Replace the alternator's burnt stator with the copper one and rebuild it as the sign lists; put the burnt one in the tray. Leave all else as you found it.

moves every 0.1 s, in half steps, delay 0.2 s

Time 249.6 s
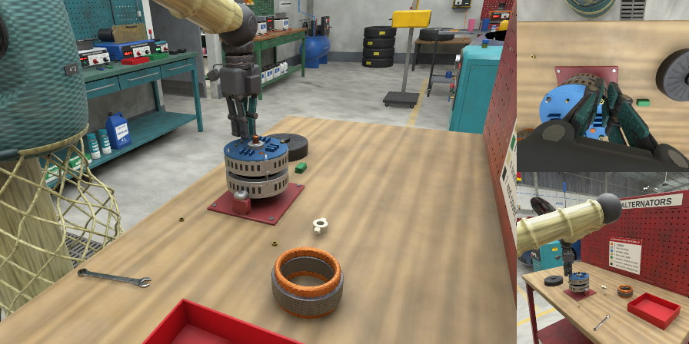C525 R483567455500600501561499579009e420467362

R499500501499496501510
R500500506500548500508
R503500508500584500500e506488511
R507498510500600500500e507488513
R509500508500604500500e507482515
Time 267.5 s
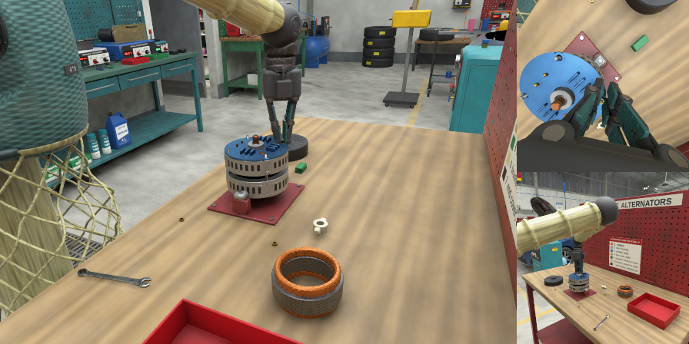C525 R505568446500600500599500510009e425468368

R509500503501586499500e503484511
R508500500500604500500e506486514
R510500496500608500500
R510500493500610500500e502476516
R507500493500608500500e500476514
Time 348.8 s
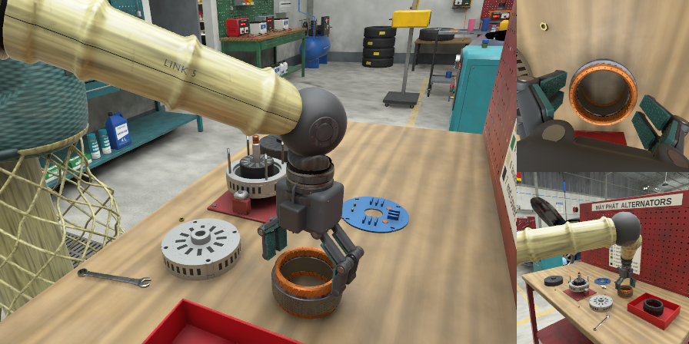C525 R510593358499600500575501434112e402485342

hold
hold
hold
hold
hold
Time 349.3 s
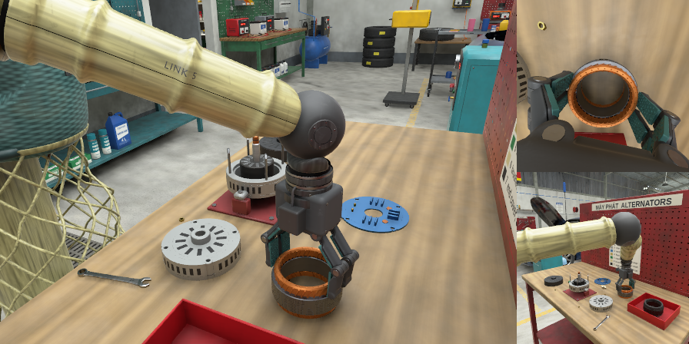C525 R510593359500600500575500434099e402485342

R499478504
R497456511
R494430535
R486412561e483462497
R482412580
R479422588
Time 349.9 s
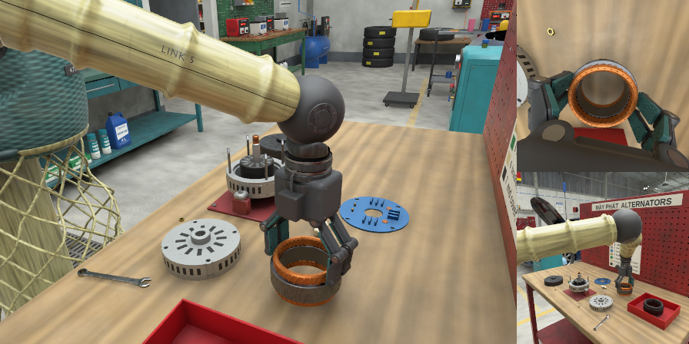C525 R509584363500600500575500434099e399479342

R479428591
R479428588e497466509
R478426590
R479430591
R478432595
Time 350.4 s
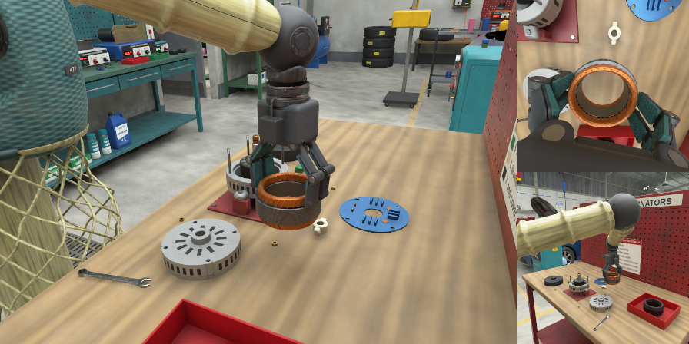C525 R503566386500600499575500434099e398468344

R476438597e509466520
R476448599e515472522
R476458602
R476466605
R475470607e528472535
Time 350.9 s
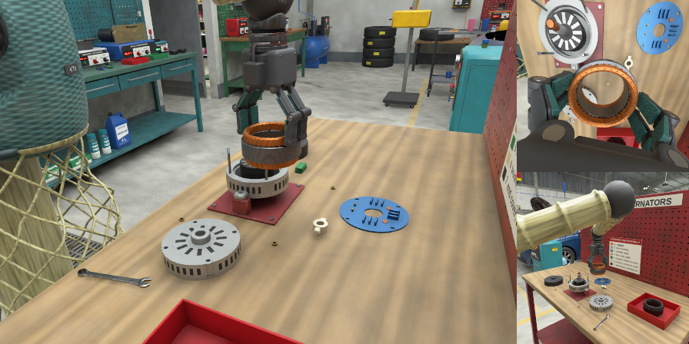C525 R497552411500600499575500434099e401459350

R475476601
R478484587
R485494558
R492502534
R497502514
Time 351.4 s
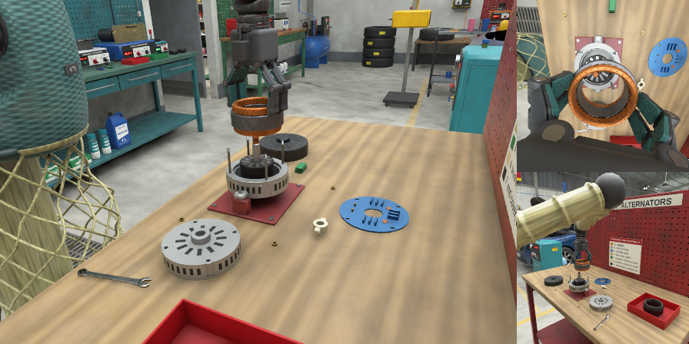C525 R492547434500600499575500434099e407453358

hold
hold
hold
hold
hold
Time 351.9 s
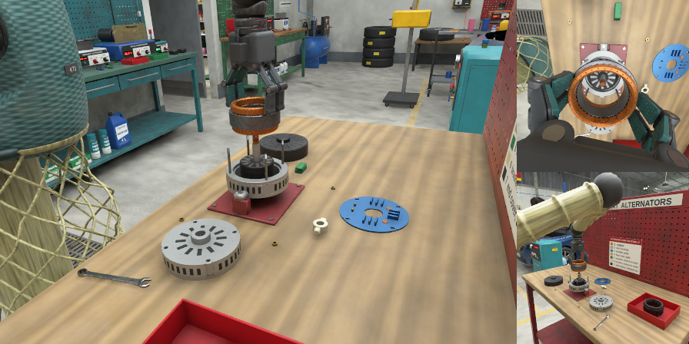C525 R491549438500600500575500434099e409452360

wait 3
R499512501e504514496
R499536499
R499562499
R500572500e520530502
R497570503e521534501
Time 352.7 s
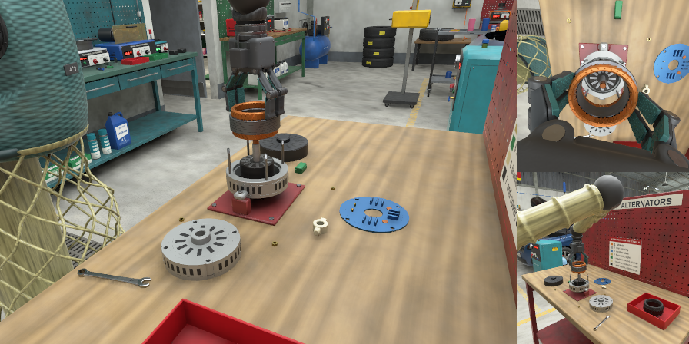C525 R491553438500600500575500434099e410455360

R497558503
R497540500500494500500
R497522500500486500500
R499514501500480500500
R499516501500476500500
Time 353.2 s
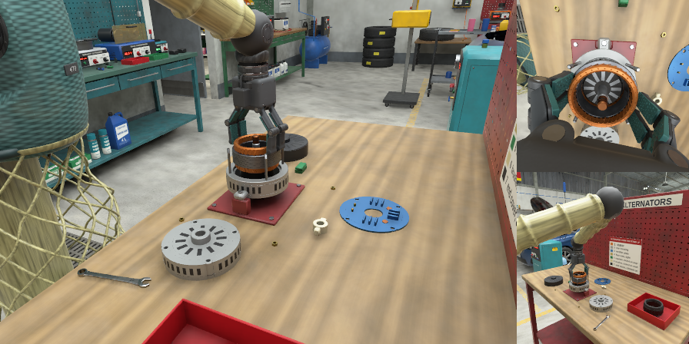C525 R491572438500600500578500437099e416462361

R499522501500472500500
R500526500500472500500
R499530499500472500500e506526494
R499530499500472500500
R499530499500472500500
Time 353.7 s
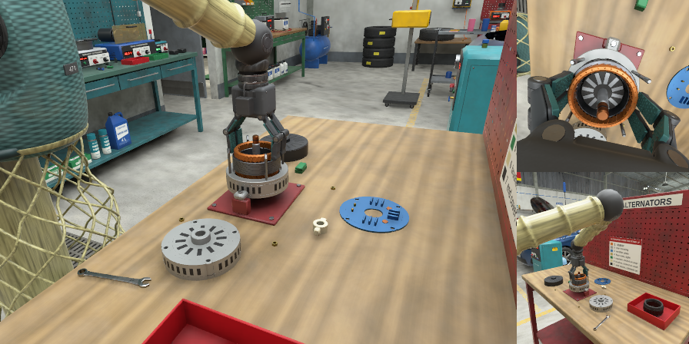C525 R491575438500600500589500453099e417464361

R499526501500476500500
R499524501500482500500
R499520499
R499510499
R499500499
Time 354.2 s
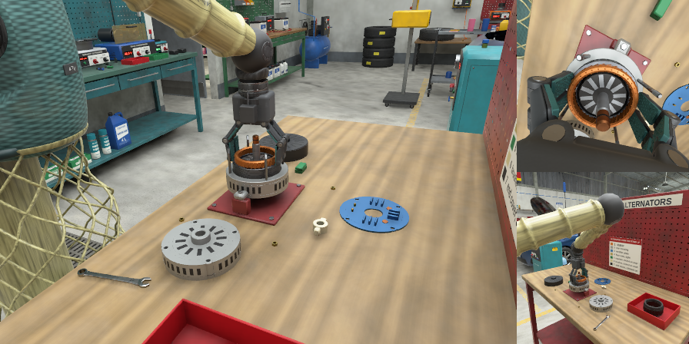C525 R490578438500600500595500470099e417467360

R500498500
hold
hold
R499494501500500500500
hold
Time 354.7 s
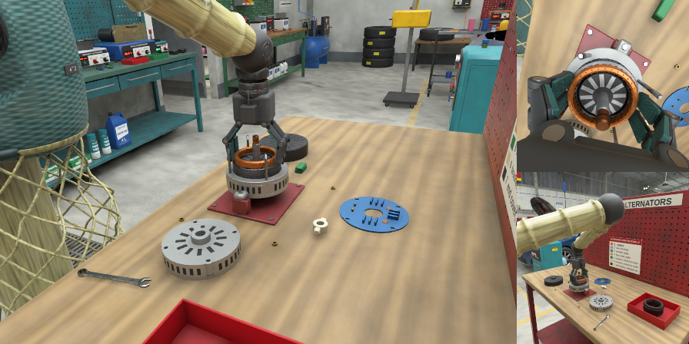C525 R491578438500600500596500473099e417467360

hold
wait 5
R499498501500500500512
hold
hold
hold
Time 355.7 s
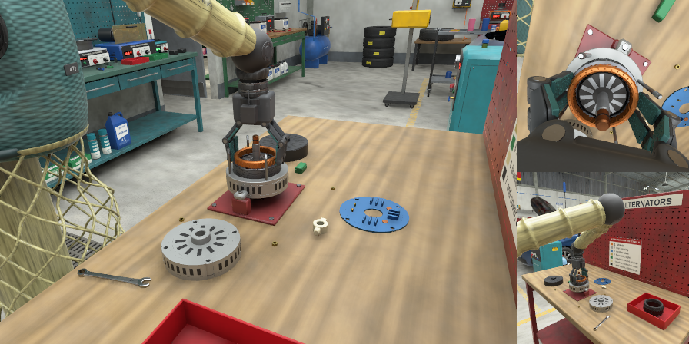C525 R491578438500600501596500473104e417467360

R500498500
R500478500499498499500
R500454500
R499424501e479470493
R496408499500502500500e472468489
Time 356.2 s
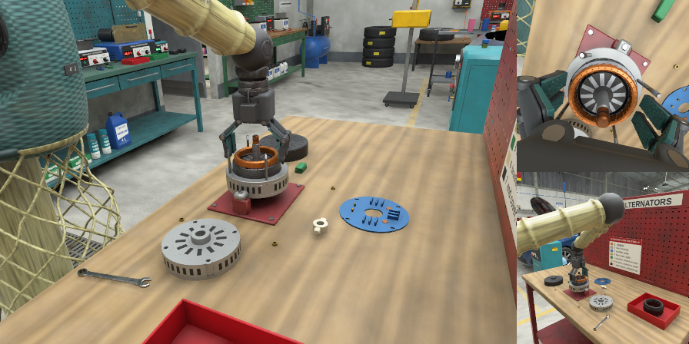C525 R491575438500600500596500474111e415464360

R490418485499508501500e464470482
R482442466499518501460e460480475
R475472448501528501460e453490465
R468496436501536501460e446498459
R463508431500538500461e443506456
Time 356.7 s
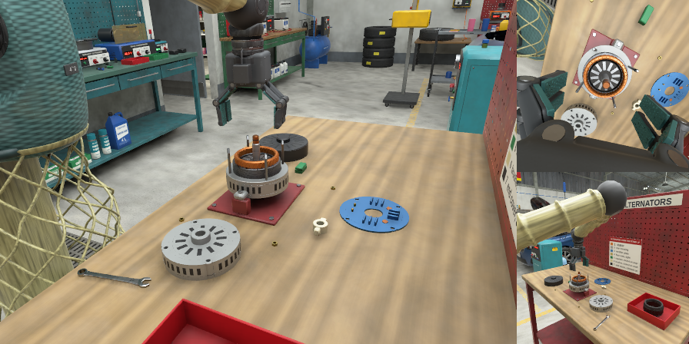C525 R488556433501600500594499465101e405458353

R463508431500538500500e443510456
R465510430499538501500e443514456
R465512430499538501500e444516460
R465518430499538501500e440518459
R463522431500538500500e443524461
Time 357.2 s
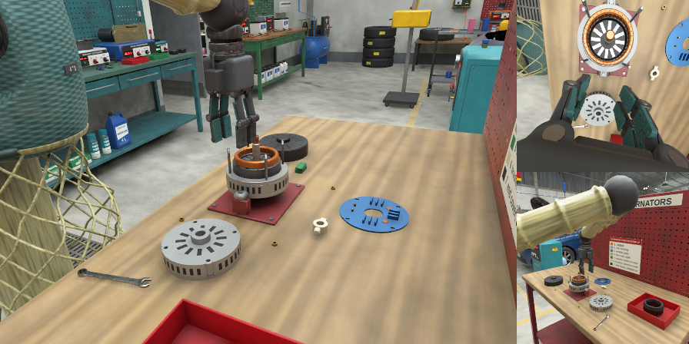C525 R479558416500600500578500437052e392460344

R462532433499538501500e443528461
R463542431497538500500e447534466
R465550433499538501500e448538467
R469552440500534500500
R478548457500524500500
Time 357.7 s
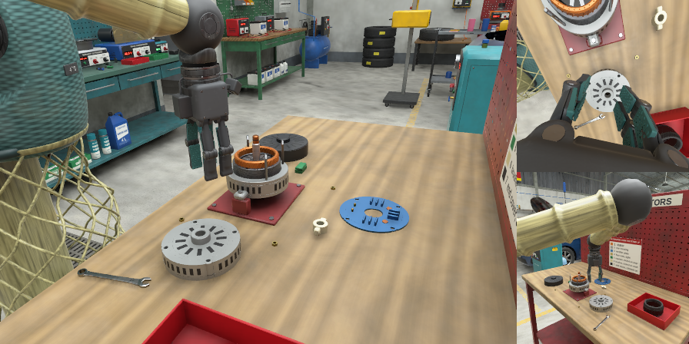C525 R469565397500600500550500414052e376467333

R487536476499514501500
R494518492497506500500
hold
hold
R500498500500500500500
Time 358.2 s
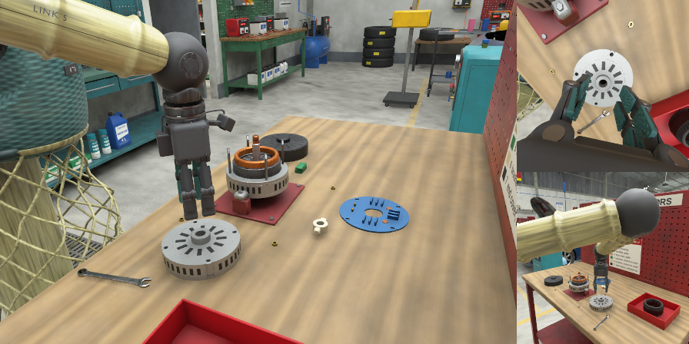C525 R464576387500600500532500405052e370474329

hold
hold
R500498503
hold
hold
hold
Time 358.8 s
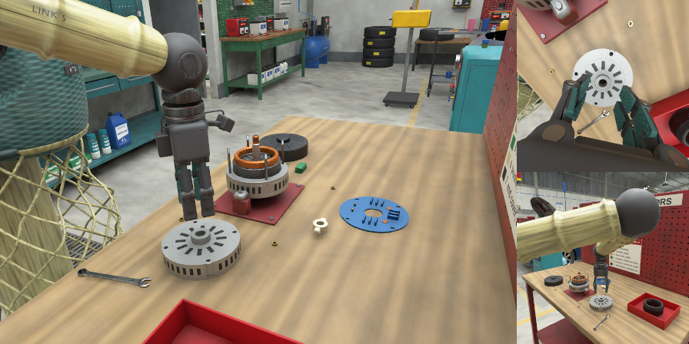C525 R464576387500600500532500405052e370473329

hold
R499514501
R501532501500498500500
R501550501e516514501
R501558501e518520501
R500552500
R500538500
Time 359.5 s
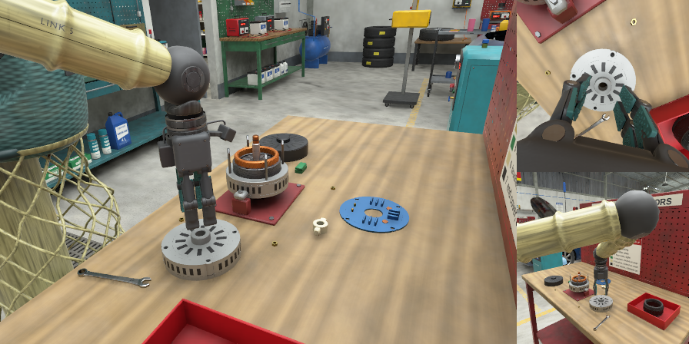C525 R464584387500600500533500406052e373476329

R499526501
R499518501
R501508501
hold
hold
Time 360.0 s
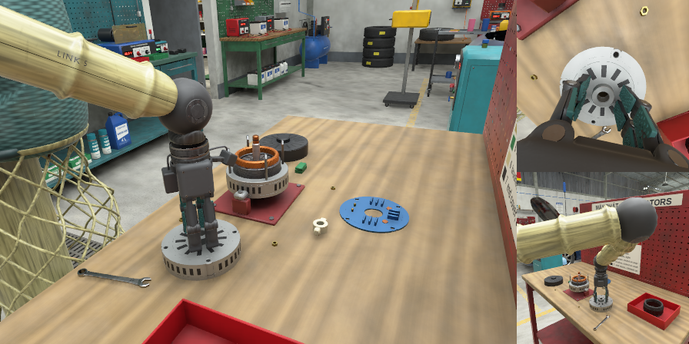C525 R464593387500600500533500406052e376478330

R499502501500500500466
hold
R500502500
hold
hold
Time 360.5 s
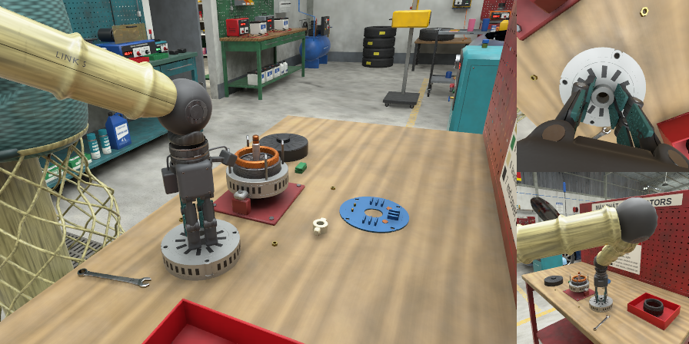C525 R464593387500600500533500406034e376478330

hold
R501484501
R503460506
R507430515e489480500
R510406527e492474503
R516396535e503466511
R519400541
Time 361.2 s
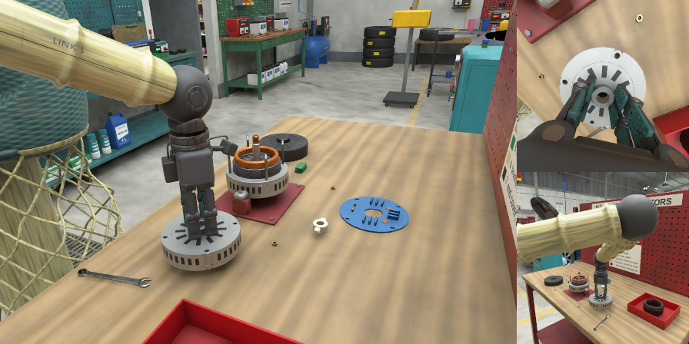C525 R465583389500600500533500406034e374474330

R521402545
R522406549
R529418562e536456532
R537436574e554460541
R543456586e567458551
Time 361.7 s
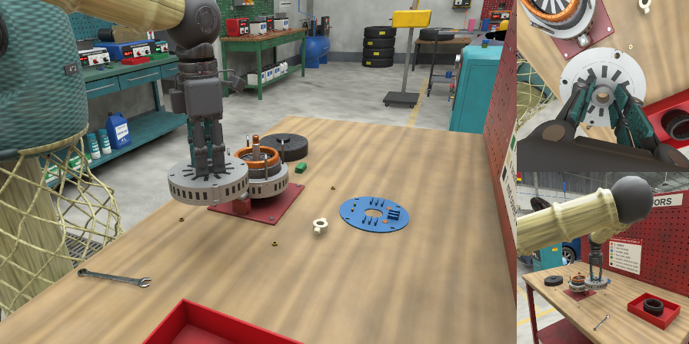C525 R470559399500600500533500406034e376464334

R547472593e575460558
R547484595e576468562
R546490594e575474564
R541494587501502499500e569482561
R537496574e558486553
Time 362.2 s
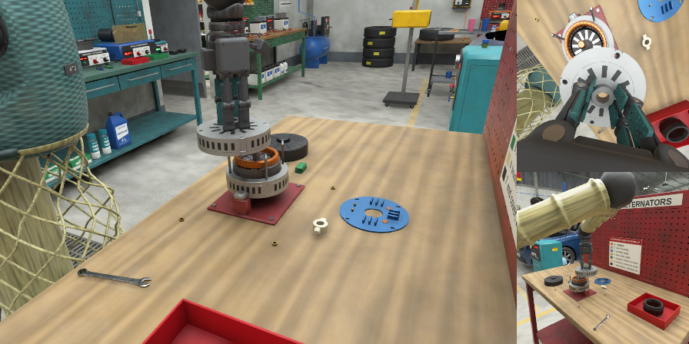C525 R483549424499600500533500406034e399452352

R525504552e542496537
R515510528
R504510510
hold
hold
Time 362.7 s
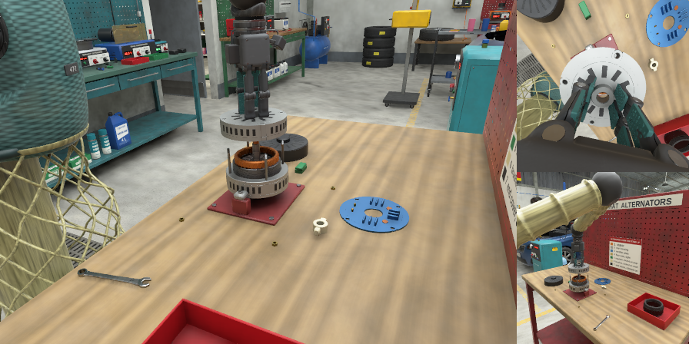C525 R490550438500600500532500405034e409450361

hold
hold
hold
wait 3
R500514503500496500500
R500532503500492500500
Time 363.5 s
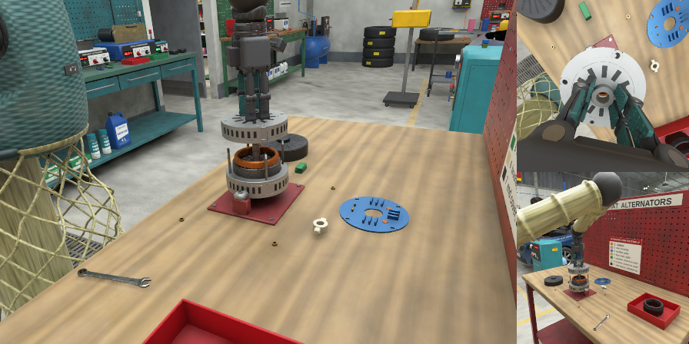C525 R490551438500600500532500405034e409450361

R501536501
R501528501e510514501
R499528501e510514501
R499532501e510518498
R499538501
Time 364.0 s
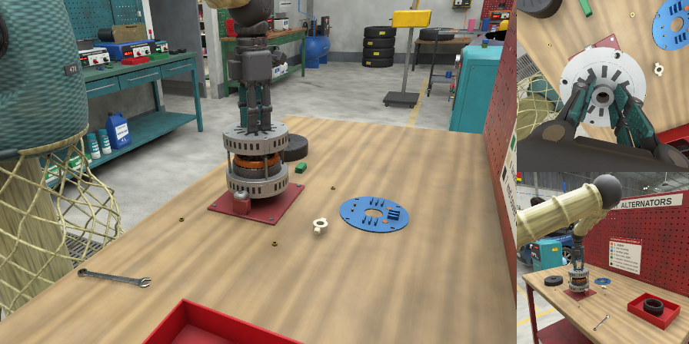C525 R491559438500600500535500407034e412454361

R500544500
R499538499500500500500
R499528501
R499522501
R499518501
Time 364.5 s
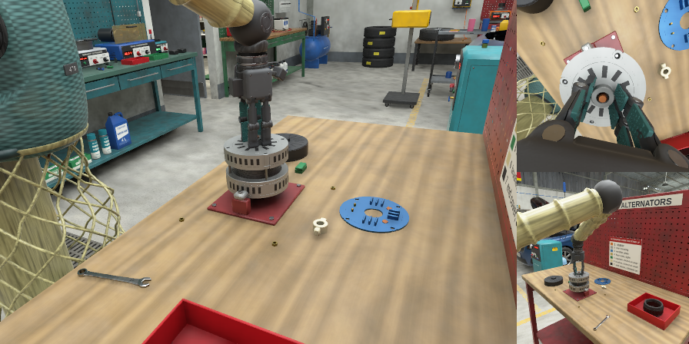C525 R491567438500600500536500407034e414457362

R499516501
R499510501
R499504501
R499500501
hold
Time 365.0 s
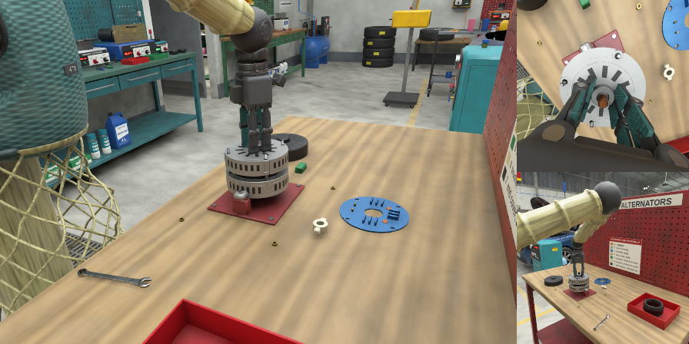C525 R491569438500600500536500407034e415457362

hold
hold
R499496501
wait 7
R499498501500500500514
hold
hold
hold
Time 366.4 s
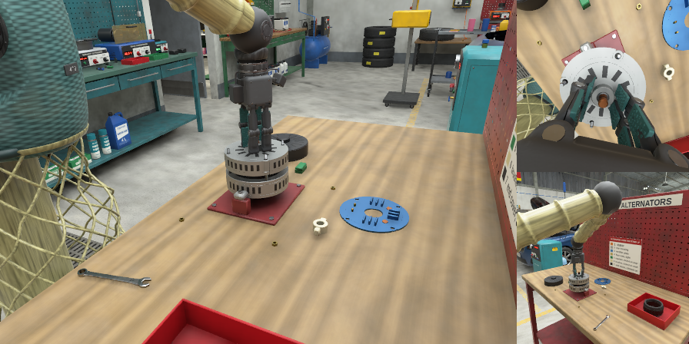C525 R491569438500600500536500407048e415457362

R500496500
R500478500
R501458499
R510442498500504500500e486476500
R525440494500510500540e492482503
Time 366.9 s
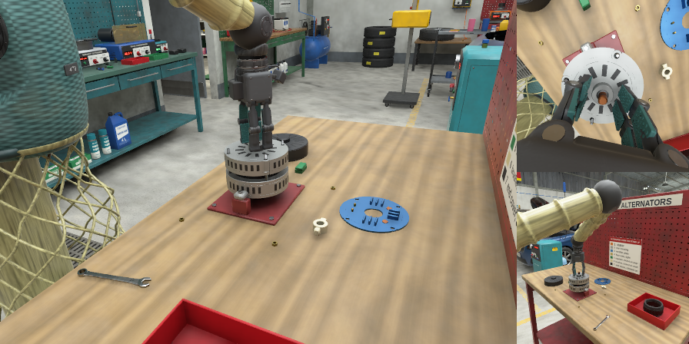C525 R491564438500600500536500407048e413455362

R553462482499520501540e510494513
R579490473500530500540e527506524
R594506469500536500540e537514530
R600512466500538500523e543522533
R598518467499538499500e547526537
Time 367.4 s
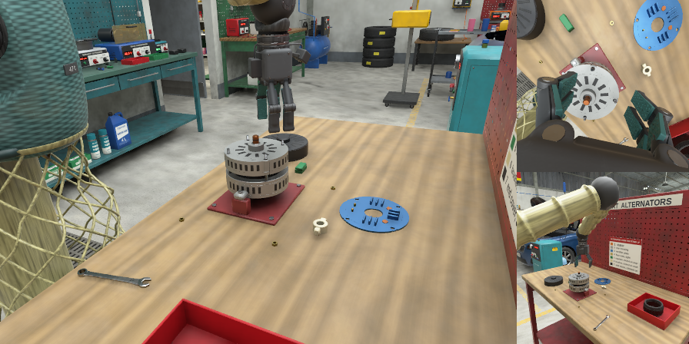C525 R504556434500600500519500402094e415453365

R598526467499538499500e550532540
R598538467499536499500e553542543
R594550469500534497500
R587562470500532497500
R580568472499532499500
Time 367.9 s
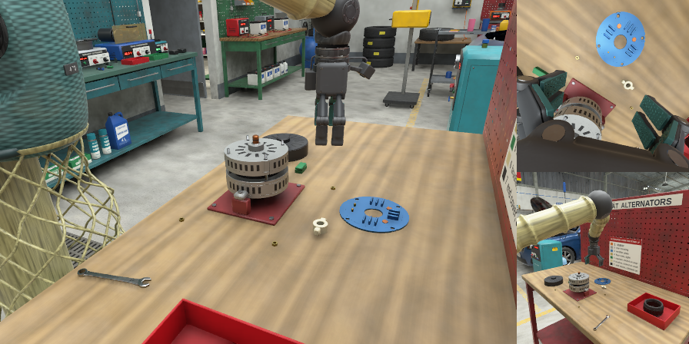C525 R530564424499600500484500401112e428462375

R576572473497530497500e549570544
R570568476499526496500
R548556482500518497500
R527538490499510499500
R510518498
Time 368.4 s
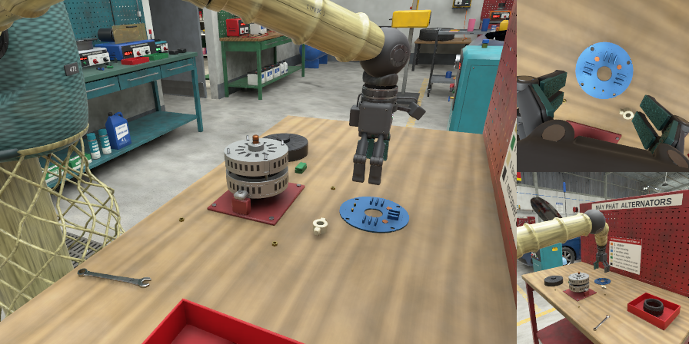C525 R552582417499600501457500410112e443482389

R501504501
hold
hold
hold
R500500500
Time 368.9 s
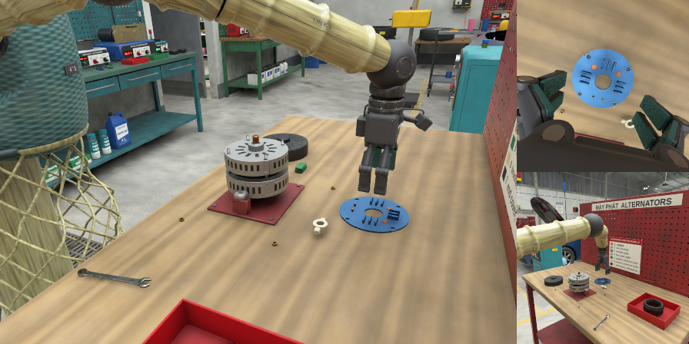C525 R553585416499600500456500410112e444483391

hold
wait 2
R500516500
R500534500501500499500
R501554501
R500566500e507540504
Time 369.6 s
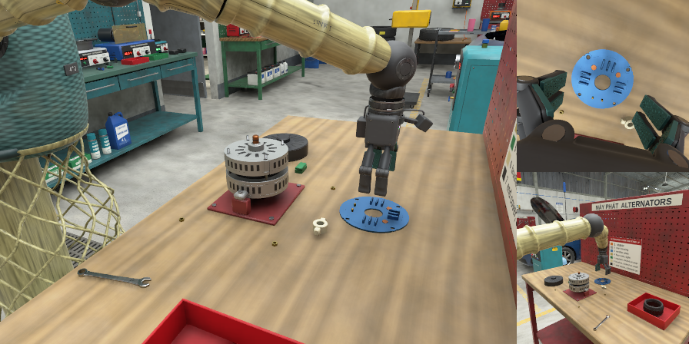C525 R553586416500600500456500410112e445484391

R500558503e507538504
R499542501e507528504
R499528501e503518503
R499522501
R501510501
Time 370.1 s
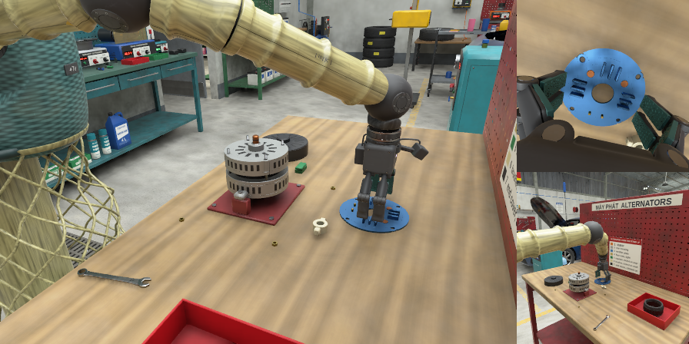C525 R553601416500600501456500410112e447494392

hold
hold
hold
R500498500499500499476
R500500500
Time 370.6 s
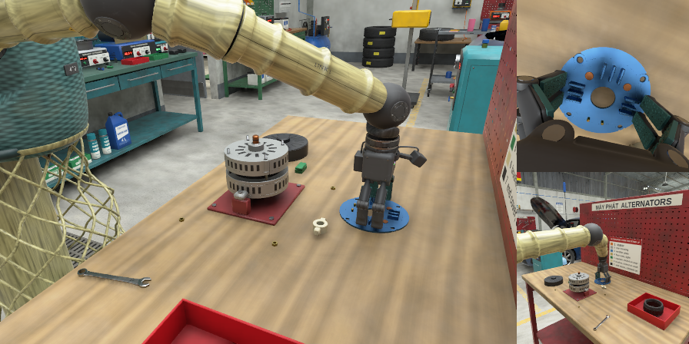C525 R553604416500600500456500410112e447495393

hold
hold
hold
hold
R497480503
R494458503
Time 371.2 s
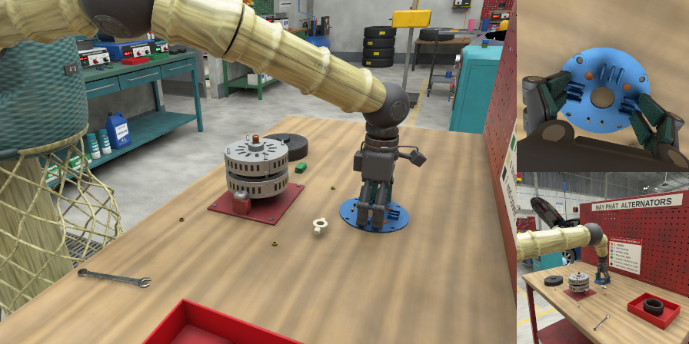C525 R553604416501600500456500410103e447494393

R483430506
R469414512e474436469
R456408516e465430461
R444412518
R438414521
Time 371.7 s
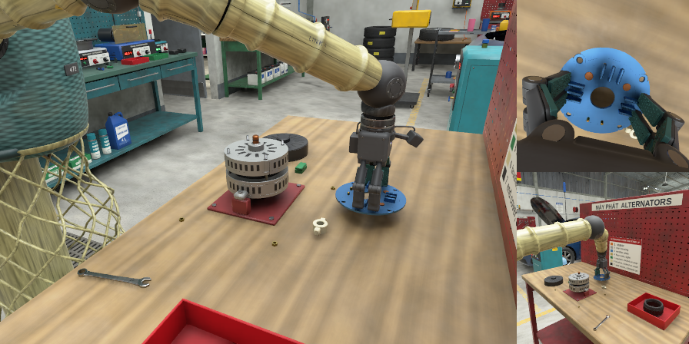C525 R550591417501600500456500410103e443484389

R437414525
R434418525e457434470
R430424527e454442467
R421440527
R413454530
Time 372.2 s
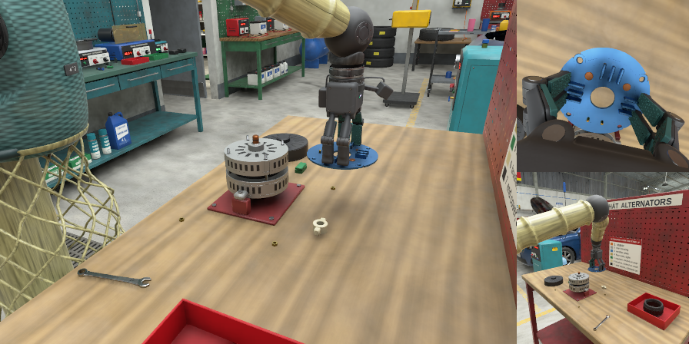C525 R532567424501600500456500410103e429460377

R407466533500502503500e453454471
R404472536e453462471
R403478534e454464475
R403484534e457466478
R418494530e469476484
